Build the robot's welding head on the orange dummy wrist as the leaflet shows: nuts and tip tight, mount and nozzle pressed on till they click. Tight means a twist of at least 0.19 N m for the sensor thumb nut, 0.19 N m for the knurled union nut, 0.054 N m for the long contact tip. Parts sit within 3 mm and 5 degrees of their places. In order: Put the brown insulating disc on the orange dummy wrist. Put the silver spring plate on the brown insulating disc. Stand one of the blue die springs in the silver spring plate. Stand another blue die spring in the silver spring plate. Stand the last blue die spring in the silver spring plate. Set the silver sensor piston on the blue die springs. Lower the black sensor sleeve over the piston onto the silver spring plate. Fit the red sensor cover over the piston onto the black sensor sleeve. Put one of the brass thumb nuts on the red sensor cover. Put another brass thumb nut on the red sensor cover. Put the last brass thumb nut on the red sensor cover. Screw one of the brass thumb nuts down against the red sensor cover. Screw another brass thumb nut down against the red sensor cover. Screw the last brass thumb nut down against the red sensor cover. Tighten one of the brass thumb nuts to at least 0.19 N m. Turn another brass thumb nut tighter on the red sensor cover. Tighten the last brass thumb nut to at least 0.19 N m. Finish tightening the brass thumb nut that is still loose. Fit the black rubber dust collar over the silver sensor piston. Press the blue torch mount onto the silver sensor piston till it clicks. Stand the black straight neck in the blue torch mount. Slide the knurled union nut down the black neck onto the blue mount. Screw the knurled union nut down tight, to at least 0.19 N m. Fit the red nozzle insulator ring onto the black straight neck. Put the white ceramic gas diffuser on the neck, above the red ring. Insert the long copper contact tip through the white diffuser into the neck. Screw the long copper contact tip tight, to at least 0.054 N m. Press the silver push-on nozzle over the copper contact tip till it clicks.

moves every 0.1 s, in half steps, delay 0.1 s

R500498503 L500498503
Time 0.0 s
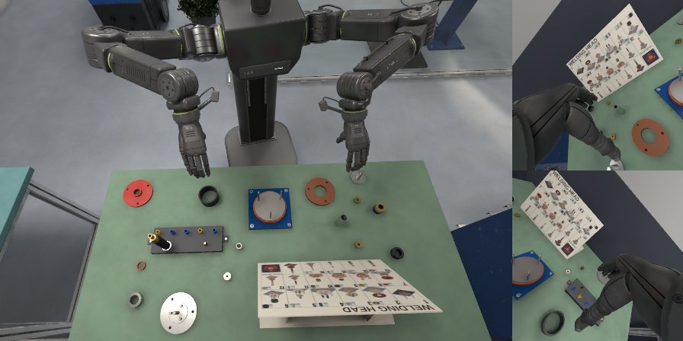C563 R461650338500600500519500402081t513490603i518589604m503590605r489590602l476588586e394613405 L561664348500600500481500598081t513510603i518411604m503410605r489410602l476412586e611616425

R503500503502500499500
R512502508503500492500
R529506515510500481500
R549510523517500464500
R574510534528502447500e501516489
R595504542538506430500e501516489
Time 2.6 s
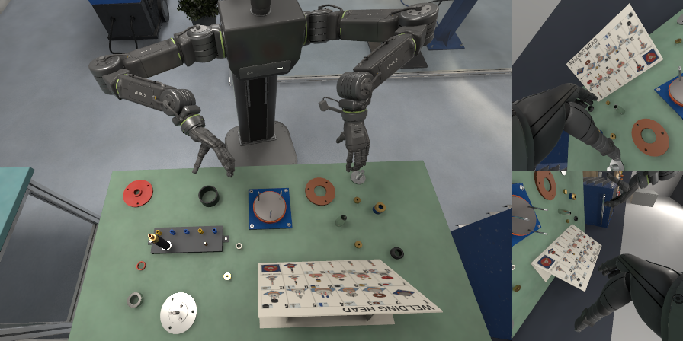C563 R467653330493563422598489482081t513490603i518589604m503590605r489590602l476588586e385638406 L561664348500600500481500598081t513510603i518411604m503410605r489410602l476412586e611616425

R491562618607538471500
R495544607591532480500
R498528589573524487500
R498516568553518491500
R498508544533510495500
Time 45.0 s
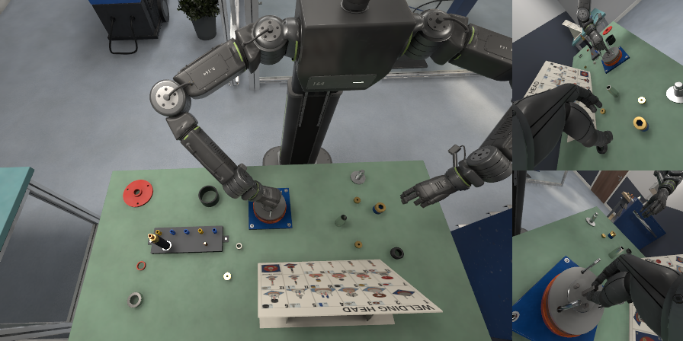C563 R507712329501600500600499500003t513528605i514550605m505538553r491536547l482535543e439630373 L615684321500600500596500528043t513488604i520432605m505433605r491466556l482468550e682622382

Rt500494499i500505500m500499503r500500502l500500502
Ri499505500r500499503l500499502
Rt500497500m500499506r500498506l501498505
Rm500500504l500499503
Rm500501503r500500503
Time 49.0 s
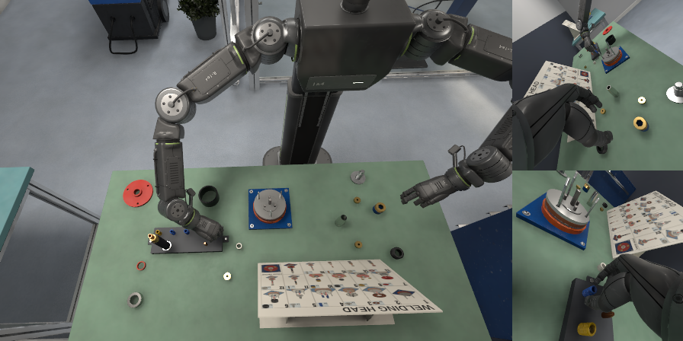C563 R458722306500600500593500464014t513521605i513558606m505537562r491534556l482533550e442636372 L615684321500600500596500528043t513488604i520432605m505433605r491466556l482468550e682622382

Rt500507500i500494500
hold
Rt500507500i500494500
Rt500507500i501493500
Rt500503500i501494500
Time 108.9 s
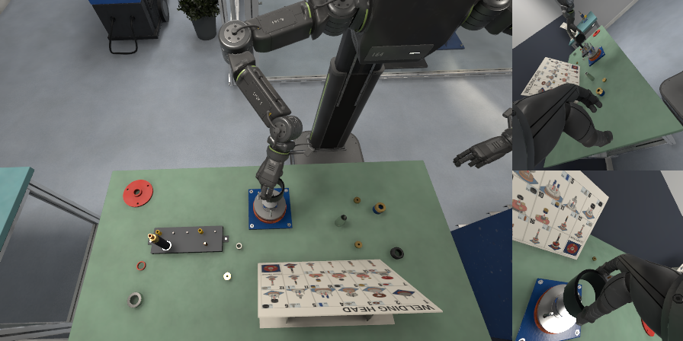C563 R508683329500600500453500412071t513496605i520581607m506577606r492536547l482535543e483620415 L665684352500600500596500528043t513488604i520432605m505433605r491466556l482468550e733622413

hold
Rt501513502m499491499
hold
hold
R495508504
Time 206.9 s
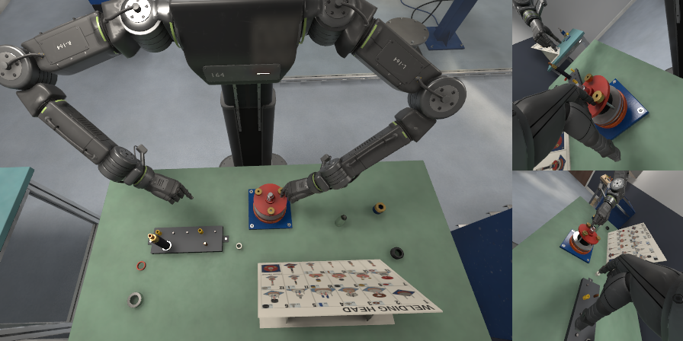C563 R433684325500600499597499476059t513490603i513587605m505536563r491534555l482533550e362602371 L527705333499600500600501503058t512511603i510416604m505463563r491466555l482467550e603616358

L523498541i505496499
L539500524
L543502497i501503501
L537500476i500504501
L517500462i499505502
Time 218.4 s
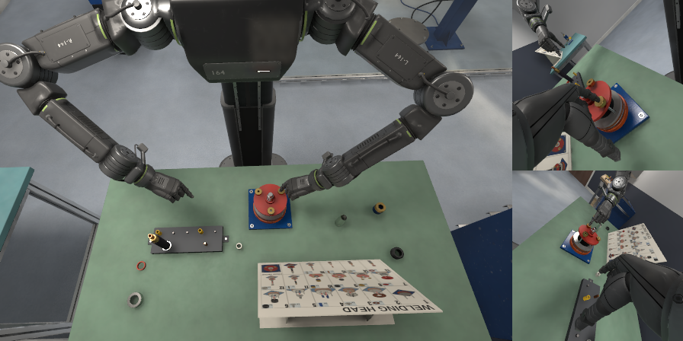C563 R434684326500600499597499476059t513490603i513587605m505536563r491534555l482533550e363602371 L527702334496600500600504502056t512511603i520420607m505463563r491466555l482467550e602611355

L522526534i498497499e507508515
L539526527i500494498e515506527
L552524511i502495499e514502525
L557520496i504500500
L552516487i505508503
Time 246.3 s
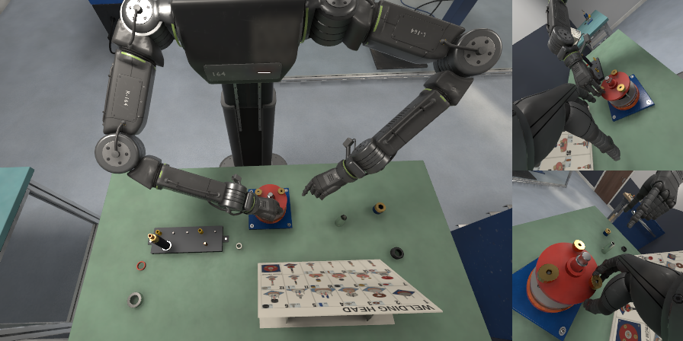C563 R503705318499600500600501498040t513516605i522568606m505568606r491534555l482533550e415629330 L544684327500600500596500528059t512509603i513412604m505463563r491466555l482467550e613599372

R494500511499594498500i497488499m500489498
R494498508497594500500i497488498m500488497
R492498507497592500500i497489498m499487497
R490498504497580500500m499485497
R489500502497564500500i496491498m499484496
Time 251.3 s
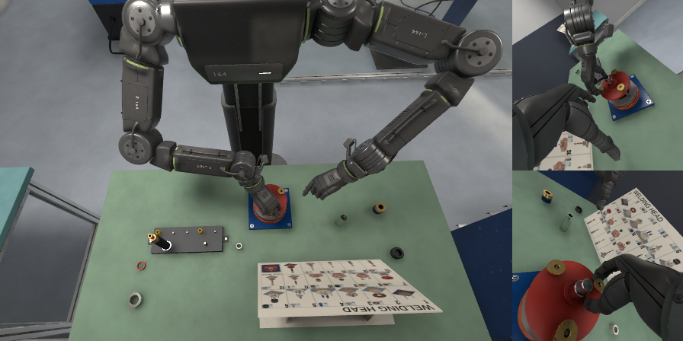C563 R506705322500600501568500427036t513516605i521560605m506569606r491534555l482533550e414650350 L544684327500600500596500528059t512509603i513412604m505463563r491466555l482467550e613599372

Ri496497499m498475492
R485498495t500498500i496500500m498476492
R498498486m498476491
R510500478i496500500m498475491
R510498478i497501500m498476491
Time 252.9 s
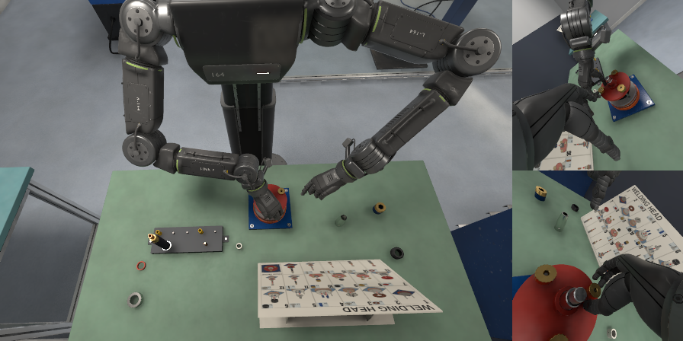C563 R508705319500600500566500425033t512515605i520564605m504556603r491534555l482533550e418650349 L543684327500600500596500528062t513510603i516412604m504459584r491466555l482467550e613599372

Rm501506502 Lm501469506
Lm501485500
hold
R498494501 L495498504500502500500t500498501i500506501m500502499
R498476501 L482502507500512500500t500492501i500512501m500510499
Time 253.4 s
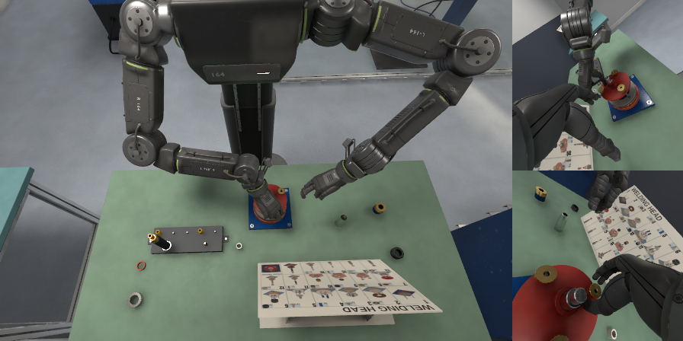C563 R508705319500600500566500425037t512515605i520564605m505564606r491534555l482533550e418650349 L543684327500600500596500528081t512510603i520411604m506411606r491466555l482467550e613599372

R496454501500498500500 L465504512500528500500t500489501i500515501m500512500
R481430503500496500500e473474478 L441508517500548500500t500489501i500512500m500513500
R461418504500490500500e452462475 L422512523500564500500i500512500m500512500e462518416
R420430508500482500500e412450487 L407514527500576500500t500495499i500511500m500512500e448522400
R380450511500472500500e375436502 L400516531500582500500t500496498i500505500m500510500e435526395
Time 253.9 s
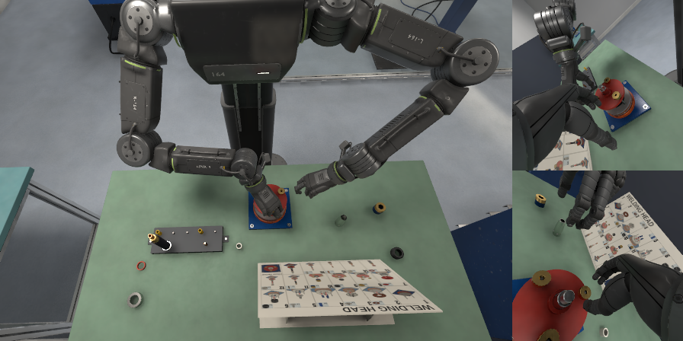C563 R506696319500600500568500426037t512515605i520564605m505564606r491534555l482533550e415647346 L536685329500600500600500507056t513497606i520430605m505428605r491466555l482467550e610601365

R353468516500466500500e351420520 L401524530500580500500t500493499i500504500m500505500e424534397
R340476517500464500500 L409536529500574500500t500490500m500503500e418542405
R336478518501462502500 L435548522500552500500t500498500i500503500e433540431
R336478518503462500500 L463554516t500494499i500504499m500505499r500500499l500500499
R337478517503462500500 L487542509t500497500i500500499m500501500r500501500l501500500
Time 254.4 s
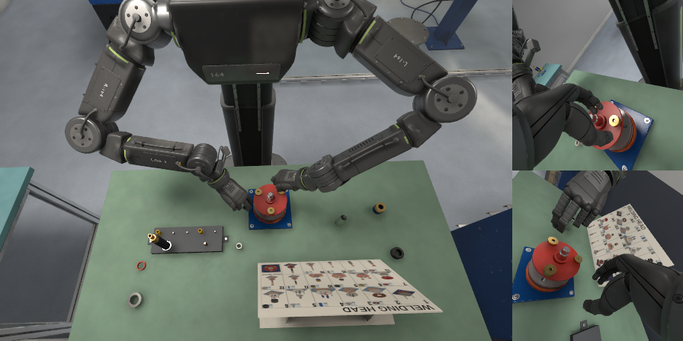C563 R479689321500600499582500443037t512515605i520564605m505564606r491534555l482533550e388632350 L518691334501600500590500457038t513488605i520438605m505437605r491466555l482467550e596608346

R339478515502462499500 Lt500499500i500499500
R339480515500462500500 Lt500495500i500501500m500501500
R345480513500466500500 Lt500498500i500499500m500499500
R366482510500472500500 Lt500495500i500501500m500501500
R395484507500478497500 Lt500500501i500498500m500498500
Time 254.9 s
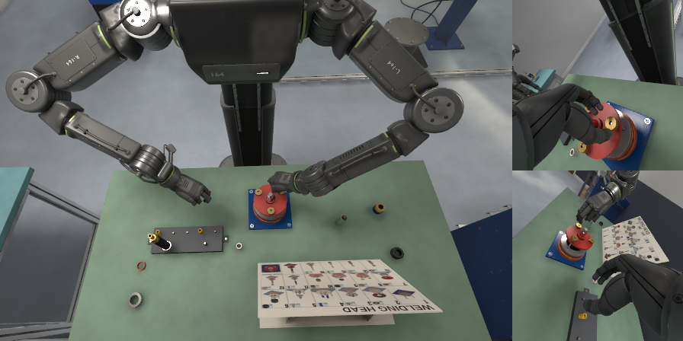C563 R447685325499600500594501466037t512515605i520564605m505564606r491534555l482533550e367609364 L517696336500600500588500452031t513484604i520440605m505440605r492467555l483467550e593611344

R433490505 Lt500501500
R466494503500492500500 L501500502t500501500
hold
hold
hold
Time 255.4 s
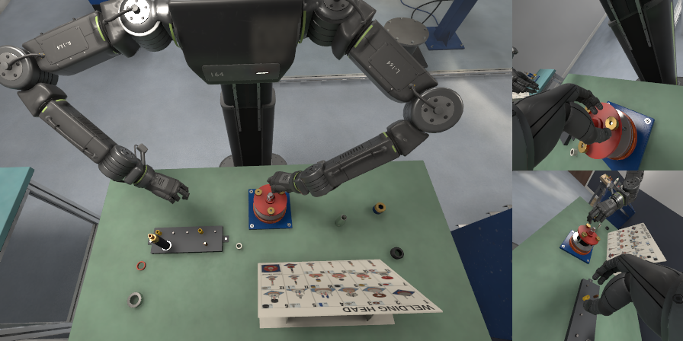C563 R434683325500600500597500476037t512515605i520564605m505564606r491534555l482533550e362603372 L517696335500600500588500453033t513483605i520438605m505438605r492467555l483467550e593611344

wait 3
R503500503
R505500503
hold
R503498503
hold
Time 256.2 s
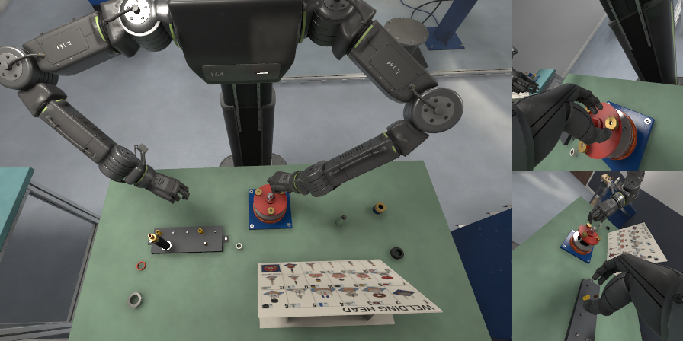C563 R434683325500600500597500476037t512515605i520564605m505564606r491534555l482533550e363603371 L517696335500600500588500453033t513483605i520438605m505438605r492467555l483467550e593611344

hold
L500520503501502502500
L500540503
L500550503
L504548502
L516534494498500501500
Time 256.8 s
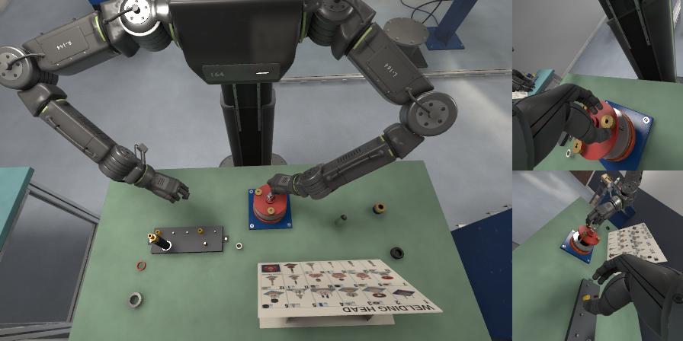C563 R434683326500600500597500476037t512515605i520564605m505564606r491534555l482533550e363603372 L517701335500600501588500452033t513483605i520438605m505438605r492467555l483467550e592615344

L528518486498502501500
L526506488498514501500r500499500
L519502491500530500500
L512502495500552500500i500504500m500503500e472502474
L506502495500568500500i500507500m500506500e456502461
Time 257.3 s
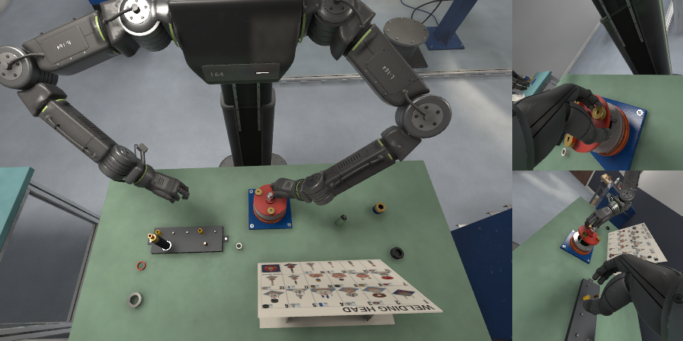C563 R434683326500600500597500476037t512515605i520564605m505564606r491534555l482533550e362603372 L519705334499600500584501446038t513483605i520433605m505433605r492466555l483467550e591617344

L503502492499582498500i499508500e444502453
L499500490499588498500i499509500m501509499e433502450
L498500489499590498500m501510498e427502449
L495500488499590498500i499509499m501511498e424502452
L494502487499590498500i499509499m500512498e424500455
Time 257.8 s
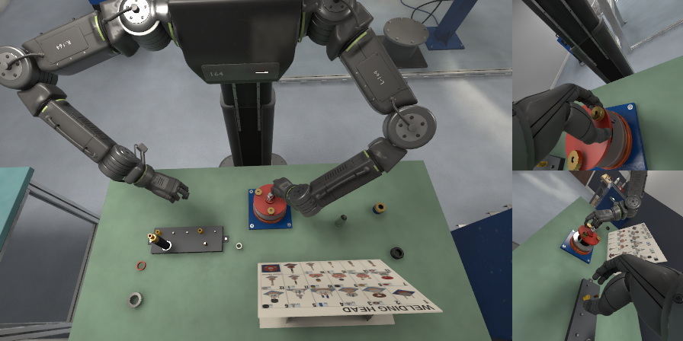C563 R434683326500600500597500476037t512515605i520564605m505564606r491534555l482533550e363603371 L519705333499600501547501411037t513483605i521435606m505432606r492466555l483467550e581618336

L492502488497588500500m500513497e425498459
L494500490497576500500i498509498m500514497e430488462
L494500490497560500500i498510498m500515496e439482466
L496500490499538498500m500516496e455484475
Le474488485
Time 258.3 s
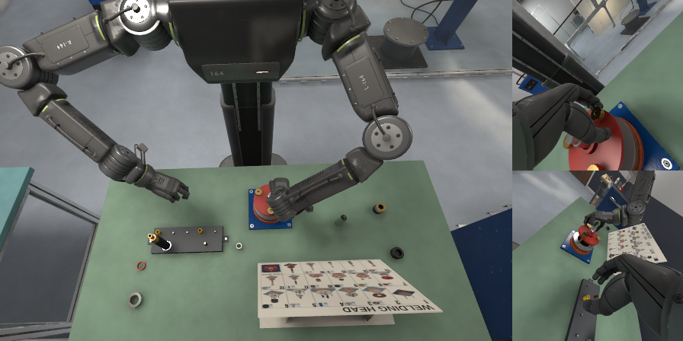C563 R434683326500600500597500476037t512515605i520564605m505564606r491534555l482533550e363603371 L517705332499600501493501400036t513483605i520436606m505433606r492466555l483467550e567617329

Li498510498m500517496
Li498511498m500518495
hold
R502500499 Lm500519495
L501500489m499520494
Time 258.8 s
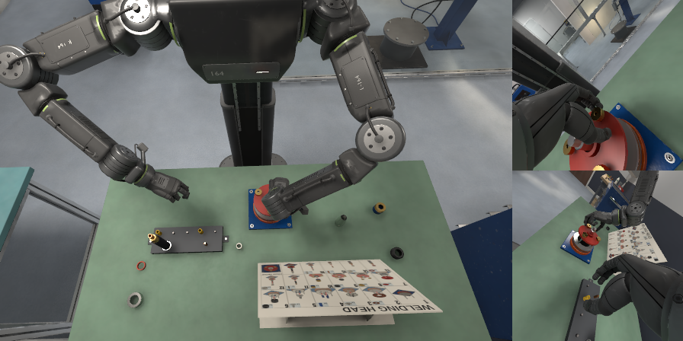C563 R434683326500600500597500476037t512515605i520564605m505564606r491534555l482533550e363603371 L517705333500600502485501401036t513483605i520437606m506433606r492466555l483467550e564616327

L501500492t500502500i498509498m499519494
L498500507
L497500521
L496500522m500518494
Li499505499
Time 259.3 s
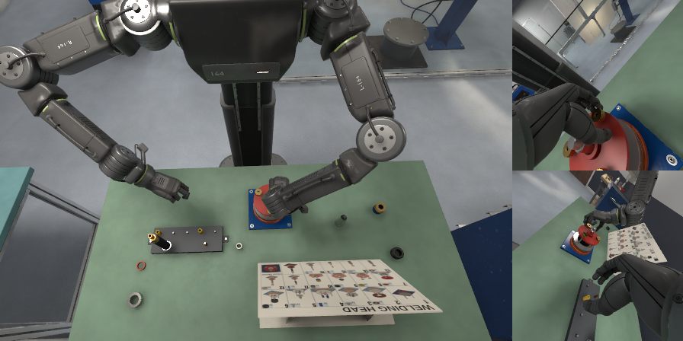C563 R434683326500600500597500476037t512515605i520564605m505564606r491534555l482533550e363603371 L517706334500600501484501401033t513485605i519440605m505439605r492466555l483467550e565616327

Li500502499m501509496
Li500499500m501505497
Li500498500m500503498
Li500497501m500501499
L503498500498498501500t500498500i501497501m500501500
L503498500498484501500i501497501m500500501
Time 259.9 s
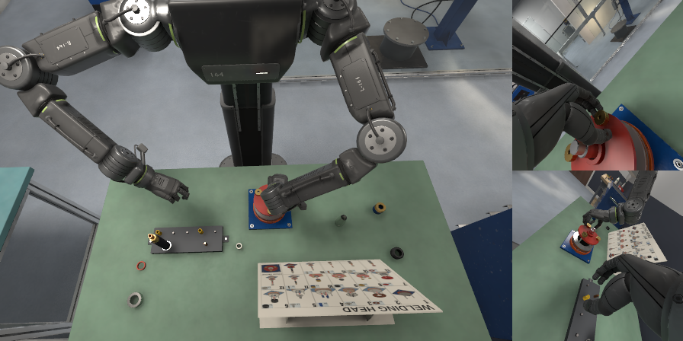C563 R434683325500600500597500476037t512515605i520564605m505564606r491534555l482533550e362603371 L516706336500600501485501401029t513485605i519441604m505446602r492466555l483467550e565616327

L504498502500464500500m500499501
L504496502499436498500m500498501e547498520
L505496503499414498500m500497501
L504496502500396500500m500495501
L504498502500388500500m500495501e582496546
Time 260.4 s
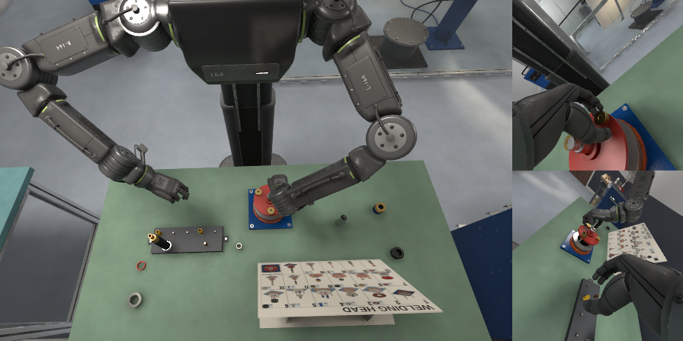C563 R434683325500600500597500476037t512515605i520564605m505564606r491534555l482533550e363603371 L517705335500600500513500401030t513483605i520438605m506443604r492466555l483467550e571616330

L504498502500386503500
L503500503500390503500
L501498502500406503500
L504498499501426502500e543490531
L516498494501454502500
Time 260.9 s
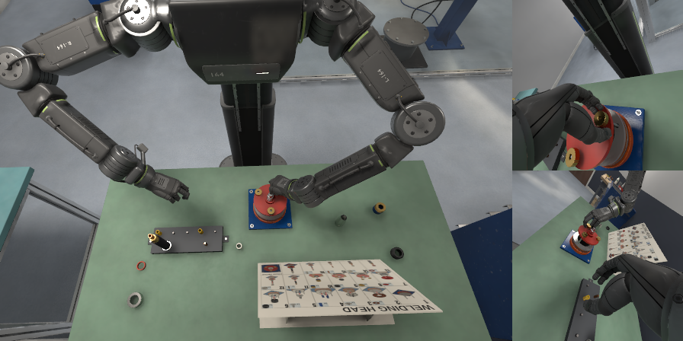C563 R434683326500600500597500476037t512515605i520564605m505564606r491534555l482533550e363603372 L517705336500600499576499435033t513483605i520438605m506438605r492466555l483467550e587615339

L528498486500478500500
L526500488498504501500
L519500491500526500500i500501500
L512502492500550500500i499505500m500505499
L508502493500570500500i499507499m500507499
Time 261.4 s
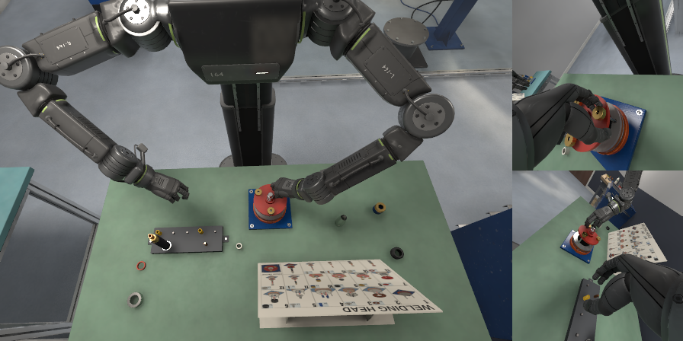C563 R433683326500600500597500476037t512515605i520564605m505564606r491534555l482533550e362603372 L520705334500600500585500447039t513483605i520432606m505432606r492466555l483467550e591614342

L503502492500582500500i499509499m500509498e444506456
L502500490500588500500i499510499m500511498e434502451
L498500489499592498500i499510499m500513498e427500449
L495500488499592498500i499510499m500514497e421500452
L492500488499592498500m500516497e422498456
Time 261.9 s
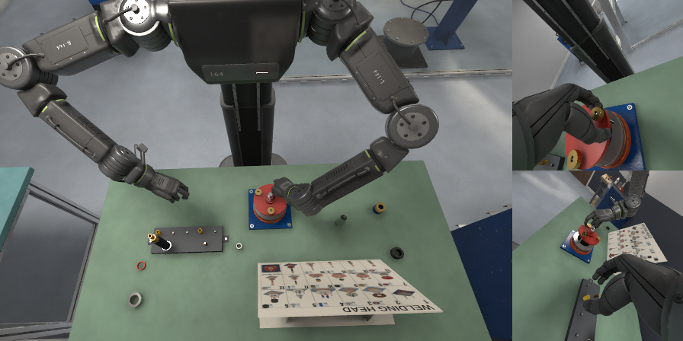C563 R434683326500600500597500476037t512515605i520564605m505564606r491534555l482533550e363603371 L520705333499600500547501412038t513483605i520435606m505430606r492466555l483467550e581616335

L492500488499588498500i499509498m500517496e423498460
L492500488499576498500m500517496e433498468
L492500488499560498500m500518496
L495498488499538498500m500519495
hold
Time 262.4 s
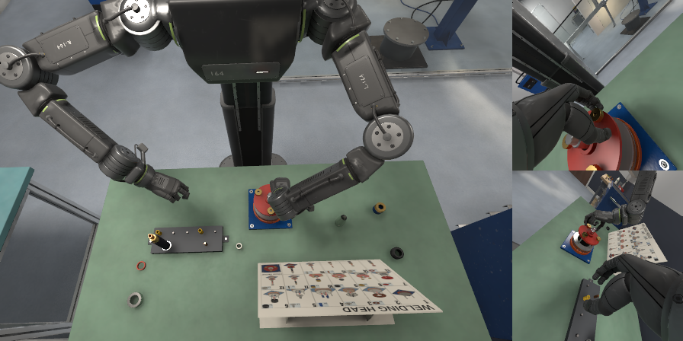C563 R434683326500600500597500476037t512515605i520564605m505564606r491534555l482533550e363603371 L518705332500600500494500400035t513483605i520438605m505432606r492466555l483467550e567616328

Lm500520494
L499500490498504501500m500521494
Lm500522493
Li498506499m500523493
Lm500524492
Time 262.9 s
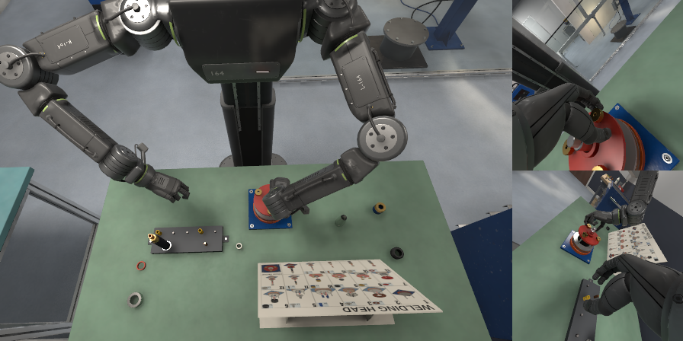C563 R434683326500600500597500476037t512515605i520564605m505564606r491534555l482533550e363603371 L518705332500600501485501401035t513483605i520439605m505433606r492466555l483467550e565616327

hold
Lt500502500i499504500
L497498503i499503500
L496498520i499502500m498524491
L494500524i499501500m498524491
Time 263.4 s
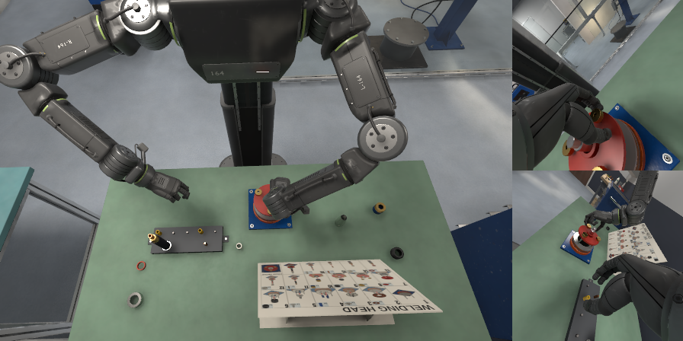C563 R434683326500600500597500476037t512515605i520564605m505564606r491534555l482533550e363603371 L518705333500600501485501401035t512484605i520440605m507434606r492466555l483467550e565616327

Li499499500
L497498508i500497500m498516493
Li501496500m498512494
Lm499509495
Li501498500m500506496
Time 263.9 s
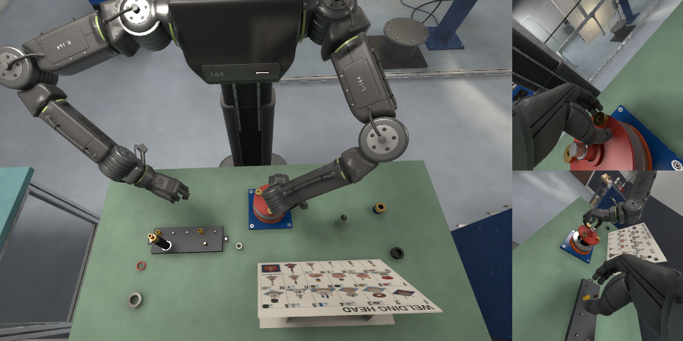C563 R434683326500600500597500476037t512515605i520564605m505564606r491534555l482533550e363603371 L517705336500600500485500401030t512485605i519438605m505446603r492466555l483467550e566616328

Lt500498500i500501500m500506497
L502496499500488500500i500501500m500505498
L502496499500470500500m500503499
L500498500500444500500m500502499e537500515
L499498498500420500500m500501500
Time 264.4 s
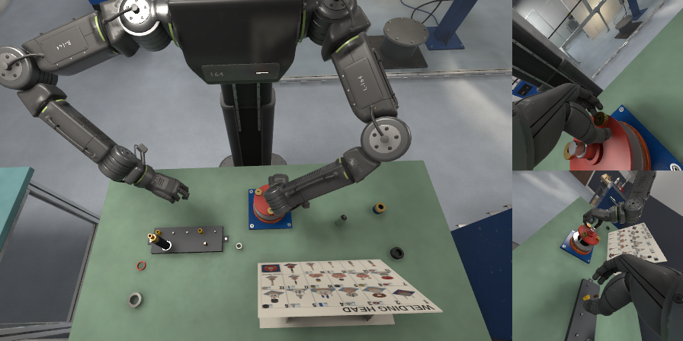C563 R434683326500600500597500476037t512515605i520564605m505564606r491534555l482533550e363603371 L517705336500600500494500400030t513484605i520438605m505445603r492466555l483467550e567616328

L500498500500402500500m499500500
L500498500500390500500m499499501e578498544
L501498502498386501500m500498501
L501498502498388501500m500497501
L501498502500402503500m501495501
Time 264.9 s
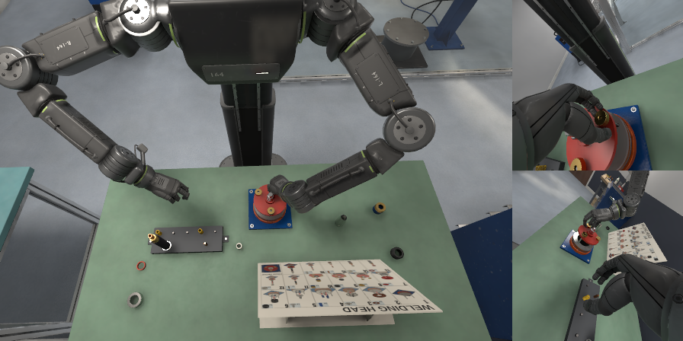C563 R434683325500600500597500476037t512515605i520564605m505564606r491534555l482533550e363603372 L517705335501600500558499419031t513483605i520438605m505443604r492466555l483467550e580616335

L501498502500420503500e549490535
L513498497500446503500
L526498488
L529498485501496502500m500499500
L521500490500520500500
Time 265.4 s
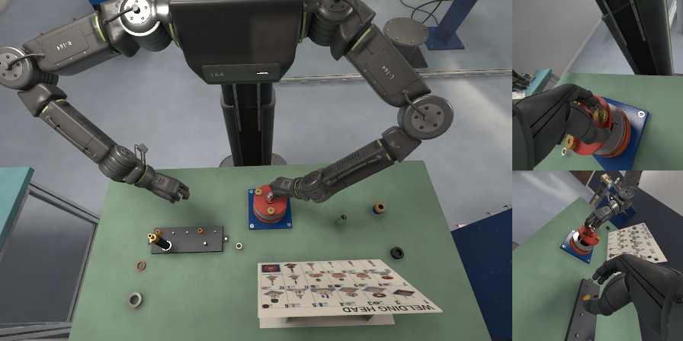C563 R434683326500600500597500476037t512515605i520564605m505564606r491534555l482533550e363603371 L519705334500600500587500451035t513483605i520436606m506436605r492466555l483467550e590614342

L513500494500544500500i500504500
L509502495500564500500i499508499m500506499
L505502493500578500500i499510499m500508499e449504459
L501500492500586500500i499511499m500510499
L498500489499592498500i499512499m501512498
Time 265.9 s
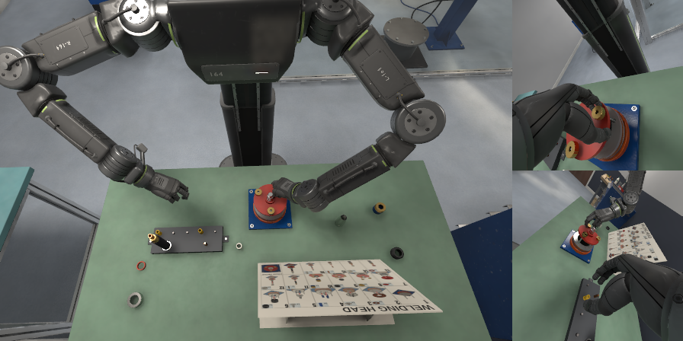C563 R433683326500600500597500476037t512515605i520564605m505564606r491534555l482533550e363603371 L520705333500600500566500425039t512483605i520432606m505431606r492466555l483467550e587616340

L497500487499592498500i499512499m501513498
L494500487499592498500i499511498m500514497e420500453
L491500487499590498500i499511498m500516497e421498457
L491500487500580500500m500517496e426496463
L492500488499566498500m500518496
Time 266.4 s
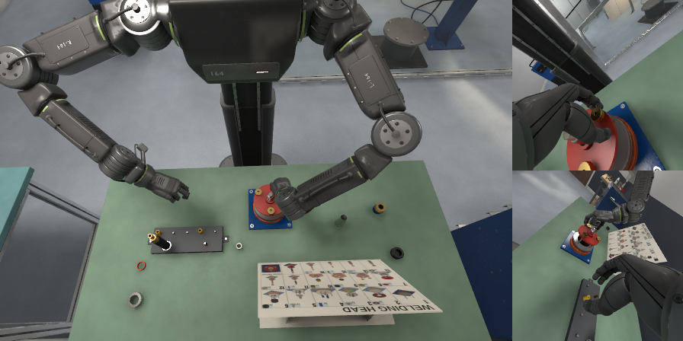C563 R434683326500600500597500476037t512515605i520564605m505564606r491534555l482533550e363603371 L518705333500600500510500401036t512483605i521437605m506432606r492466555l483467550e573616331

L495498488499544498500i498509498m499518495
L496500490499526498500m498520495
Lm498521494
hold
Lm500522493
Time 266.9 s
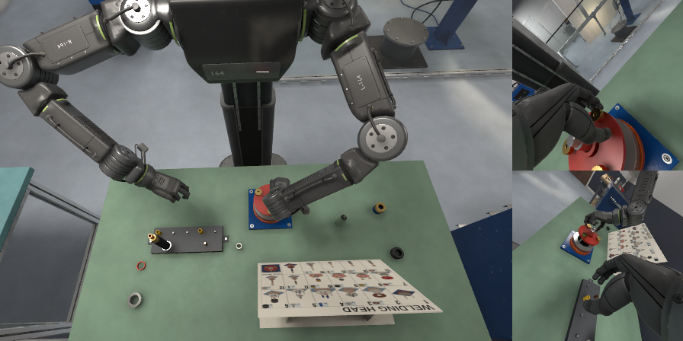C563 R434683326500600500597500476037t512515605i520564605m505564606r491534555l482533550e363603371 L518705332500600501485501401035t512483605i520439605m505432606r492466555l483467550e565616328

Lm500523493
Lt500502500i499506499m500522493
L496498501
L494498518i499505499m499523492
L496498522
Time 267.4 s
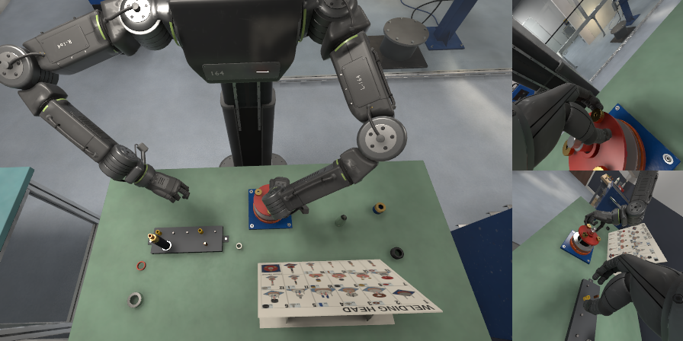C563 R434683326500600500597500476037t512515605i520564605m505564606r491534555l482533550e363603371 L518705333501600501485501401035t512485605i520439605m506435606r492466555l483467550e565616327

L494498518498500501500i499502500m498520492
L497498508i499499500m498515493
Li499498501m499511495
Li501495501m500508497
Li501495501m500505498
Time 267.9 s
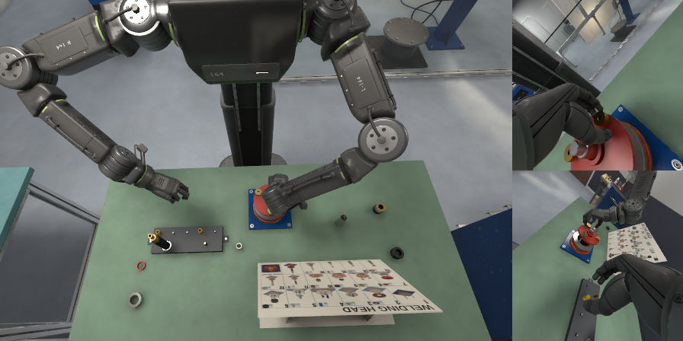C563 R434683326500600500597500476037t512515605i520564605m505564606r491534555l482533550e363603371 L517705336500600500485500401029t512485605i519441605m504446603r492466555l483467550e566616328

L502496499m500503498
L502480499m500501499
L500456500t500498500i500501500m501502499
L498434507500490500500m501501500
L496420520500478500500m501500500e538454501
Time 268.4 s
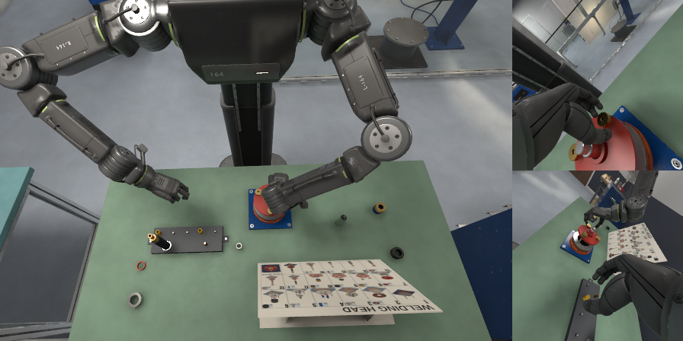C563 R434683325500600500597500476037t512515605i520564605m505564606r491534555l482533550e363603371 L517701335500600500485500401030t512484605i520437606m505446602r492466555l483467550e567615328

L490432538500456500500m500494503e549462511
L485456553500434500500m500492503e558476521
L480476565501418502500
L478488569501410502500
L476492573501406502500m500499500
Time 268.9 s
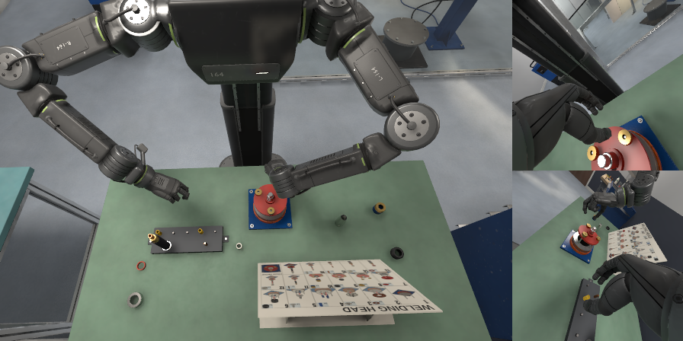C563 R434683326500600500597500476037t512515605i520564605m505564606r491534555l482533550e363603372 L514691343501600499522499403033t512483605i520438606m505439605r492466555l483467550e576609330

L476496573501406502500
L476496573501404502500e558506545
L476494571501406504500
L474492562501406504500
L474492552501406504500
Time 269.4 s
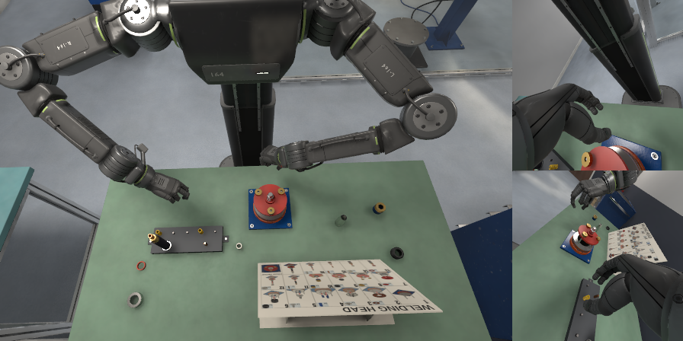C563 R434683326500600500597500476037t512515605i520564605m505564606r491534555l482533550e363603372 L510691357502600499577498436033t512483605i520438606m505438605r492466555l483467550e588610339

L473492534501404504500
L476492515501404504500
L479494491500404503500
L481496472498404501500
L482496455498404501500
